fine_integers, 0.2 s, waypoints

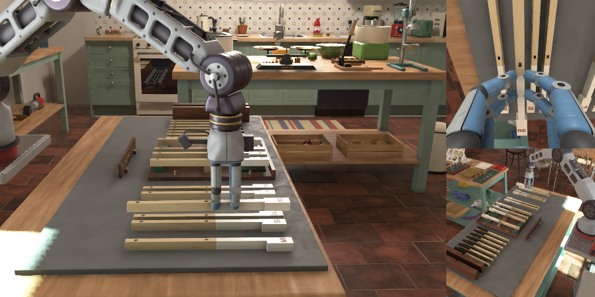R 902 -338 911, 0 0 -100, 0 100 0, 7, tips 18 -12 146, 18 12 146, -18 12 146, -18 -12 146. Base. Camera 866 -1159 1286, 4 95 -31, 100 -4 1
90214,-33770,91131,-7,31406,44,734,1848,-1160,14626,1842,1174,14626,-1842,1165,14648,-1842,-1156,14622,0,0,0

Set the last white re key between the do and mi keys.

90358,-29119,92430,-26,31437,52,0,1848,313,13928,1842,-967,13529,-1842,-1062,13552,-1842,1018,13514,-1,15,0
